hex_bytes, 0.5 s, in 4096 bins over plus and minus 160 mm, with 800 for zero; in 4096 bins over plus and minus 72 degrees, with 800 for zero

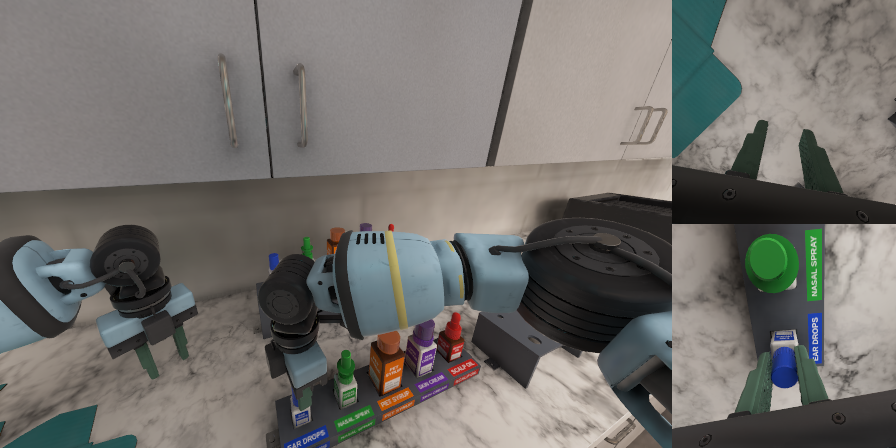R -59 393 257, 0 100 0, 49 0 -87, 23. L -292 356 285, 0 100 1, 62 -1 78, 34. Base. Camera 475, 0 34 94, 100 0 0

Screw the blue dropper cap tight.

7FF80580A800805965D65800800800800800800B13800800800
